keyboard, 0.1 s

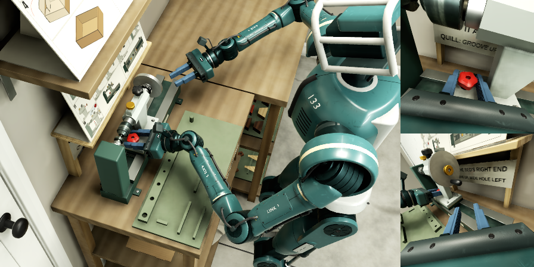R -38 1180 1096, -85 26 -46, -47 0 88, 30. L -173 1218 870, -91 31 26, 27 0 96, 39. Base. Camera 1324, 3 80 59, 100 -4 0

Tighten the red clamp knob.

L> e4 x7
